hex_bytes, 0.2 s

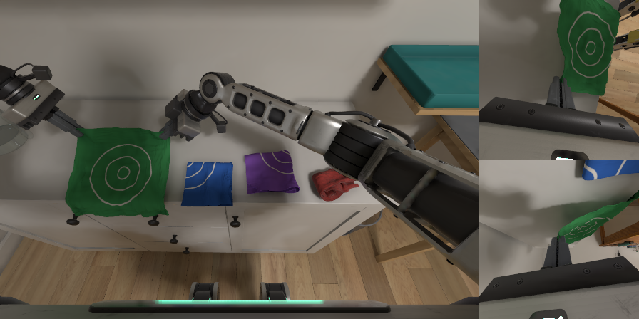R -200 388 365, -75 67 0, 14 16 -98, 2. L -431 384 369, 43 90 -2, -3 -1 -100, 2. Base. Head 0 54. Camera 1286, 0 81 58, 100 0 0

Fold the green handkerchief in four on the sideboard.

82D75A7F8824807833FFF7F97538058147EB809FF9800800800800800
